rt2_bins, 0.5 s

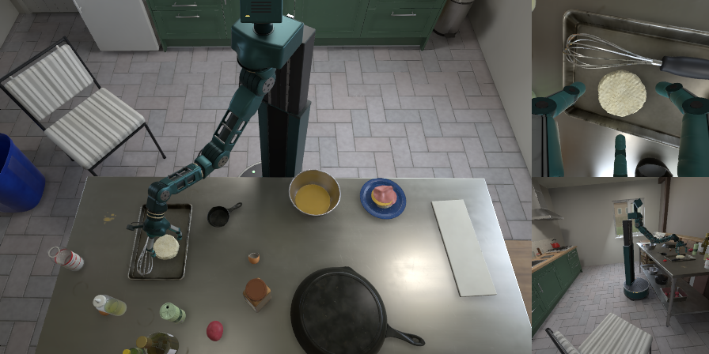R 690 -84 973, 19 4 -98, -96 -22 -19, 115, tips 0 -65 153, 57 33 153, -57 33 153. Base. Camera 830 527 2306, -39 -27 -88, -53 85 -2

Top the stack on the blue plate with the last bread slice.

0 128 128 115 128 128 128 56 128 128 128 128 128 128 128 128 128 128 128 128
